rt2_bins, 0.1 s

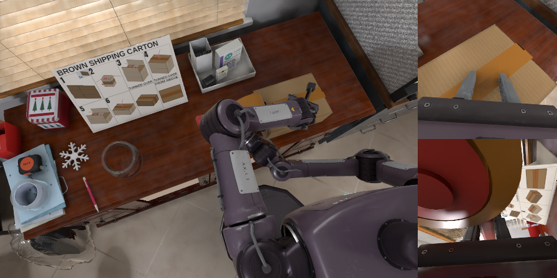R 498 163 206, 84 52 15, -1 30 -95, 22. L 500 -165 120, 53 -44 -73, -64 -77 0, 40. Base. Camera 189 297 1065, 26 -8 -96, -28 -96 0

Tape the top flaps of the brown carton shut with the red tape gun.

0 128 133 128 128 128 128 255 128 128 128 128 128 128 162 128 128 128
